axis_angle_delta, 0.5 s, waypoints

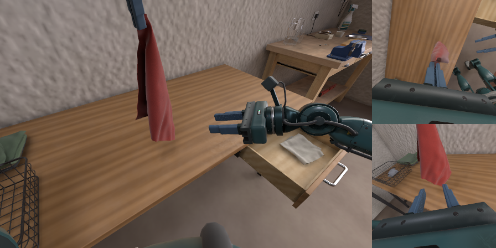R 455 -19 1030, 24 90 -37, 97 -26 1, 43. L 500 173 1250, 29 3 -96, -66 -72 -22, 2. Base. Head 9 40. Camera 113 13 1307, 76 11 -65, 15 -99 0

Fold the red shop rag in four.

right position: 0.0 0.0 0.0
left position: 0.0 0.0 0.0; rotation: 0.56 0.09 -0.82 0.9; gripper: 0.0
base: 0.0 0.0 0.0
head: -0.1 0.0
